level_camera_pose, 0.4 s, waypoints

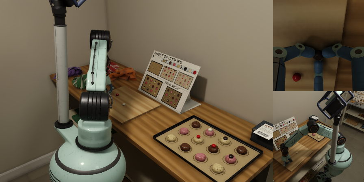R -228 783 1521, 0 100 -1, -14 1 99, 17, tips 0 -16 133, 14 8 133, -15 9 132. Base. Camera 797, -1 44 90, 100 2 0
R443696630500600499486501599017t500500500i500500500m500500500 B500500500

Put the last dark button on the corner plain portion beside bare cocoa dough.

R443694630500600499486501599001t500502498i496497497m504497497
